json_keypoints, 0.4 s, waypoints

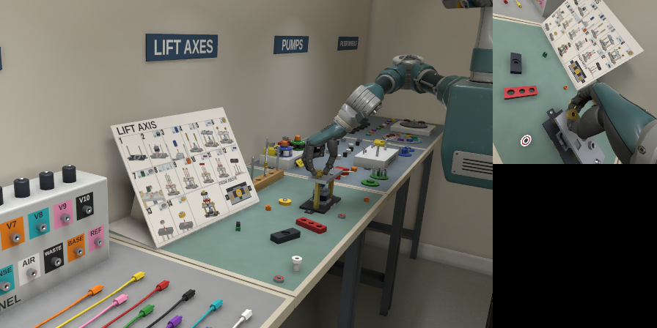R 433 -35 121, -1 0 -100, 89 46 -1, 18, tips 13 30 124, 24 62 125, 6 63 125, -9 40 60, -21 40 55. Base. Camera -11 1234 504, 45 -85 -27, -87 -48 5
{"arm": {"points": [434.3, -34.6, 240.8, 416.3, -43.7, 121.0, 449.9, -26.5, 120.6], "thumb": [12.7, 29.9, 123.8], "index": [24.3, 61.9, 125.3], "middle": [6.4, 63.5, 124.6], "ring": [-9.4, 40.3, 60.4], "little": [-20.6, 39.6, 54.7]}, "base": [0.0, 0.0, 0.000]}

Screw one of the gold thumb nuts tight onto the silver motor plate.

{"arm": {"points": [434.9, -34.9, 240.6, 422.3, -32.6, 120.7, 445.4, -37.6, 120.6], "thumb": [16.3, 42.9, 119.9], "index": [22.5, 55.2, 123.1], "middle": [6.3, 58.3, 122.8], "ring": [-10.0, 40.8, 57.7], "little": [-20.7, 39.7, 52.4]}, "base": [-0.2, -0.1, -0.001]}
